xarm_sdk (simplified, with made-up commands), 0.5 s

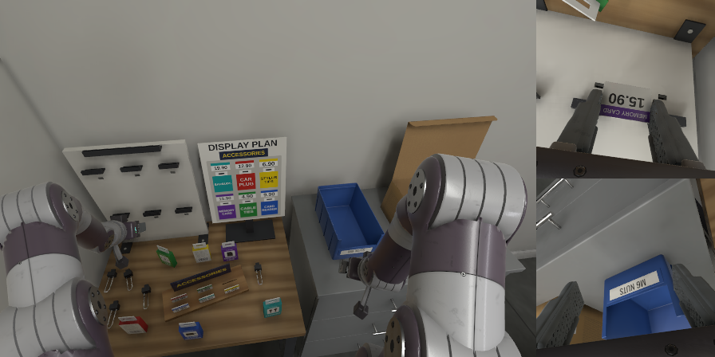R 338 -312 975, 43 -19 -88, 40 92 0, 94. L 606 351 944, 67 0 -74, 0 100 -1, 49. Base. Camera 25 -11 1653, 73 -10 -68, -14 -99 0
right.set_servo_cartesian([338.1, -312.4, 975.1, -180.0, 27.8, 156.3])
right.set_gripper_position(850)
left.set_servo_cartesian([606.3, 351.5, 943.9, -179.4, 42.4, -179.3])
left.set_gripper_position(447)
base.move(0.0, 0.0, 0.0)

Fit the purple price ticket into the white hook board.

right.set_servo_cartesian([338.1, -312.1, 975.2, -179.9, 27.8, 156.3])
left.set_servo_cartesian([642.1, 422.4, 969.7, -179.4, 44.4, -180.6])
left.set_gripper_position(421)
